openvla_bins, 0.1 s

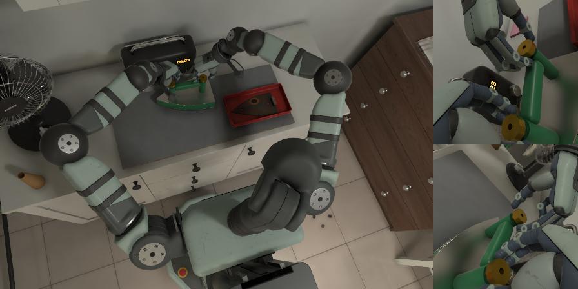R -46 -227 998, -9 31 95, -99 9 -12, 30, tips 13 18 105, 20 61 105, 5 60 105, -8 35 49. L -153 -203 977, -9 33 94, -48 81 -33, 32, tips 13 -17 105, 20 -61 105, 5 -61 105, -8 -34 52. Base. Camera 1016, 10 -32 -94

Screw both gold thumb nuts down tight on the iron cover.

128 128 128 132 116 89 98 128 128 128 128 128 128 128 128 128 128 127 130 128 128 128 132 115 89 98 128 127 128 128 128 128 128 128 128 128 128 128 128 128 128
